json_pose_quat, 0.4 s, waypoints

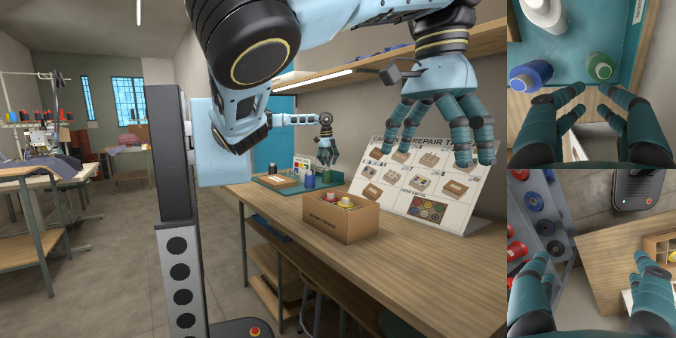R 335 -441 296, 0 0 -100, 0 100 0, 112, tips 19 -66 131, 19 66 131, -19 66 131, -19 -66 131. L 601 336 127, 11 2 -99, 96 25 11, 17, tips 19 16 131, 19 -16 131, -19 -16 131, -19 16 131. Base. Camera -2 -739 354, 19 96 -20, 98 -20 -5
{"right": {"position": [0.335, -0.441, 0.296], "rotation": [0.001, 0.000, -1.000, -0.001], "gripper": 0.112, "thumb": [0.019, -0.066, 0.131], "index": [0.019, 0.066, 0.131], "middle": [-0.019, 0.066, 0.131], "ring": [-0.019, -0.066, 0.131]}, "left": {"position": [0.601, 0.336, 0.127], "rotation": [0.036, 0.611, 0.790, 0.043], "gripper": 0.017, "thumb": [0.019, 0.016, 0.131], "index": [0.019, -0.016, 0.131], "middle": [-0.019, -0.016, 0.131], "ring": [-0.019, 0.016, 0.131]}, "base": [0.000, 0.000, 0.000]}

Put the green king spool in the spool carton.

{"right": {"rotation": [0.001, 0.000, -1.000, 0.000]}, "left": {"position": [0.616, 0.373, 0.123], "rotation": [0.037, 0.610, 0.790, 0.047], "thumb": [0.019, 0.017, 0.131]}}
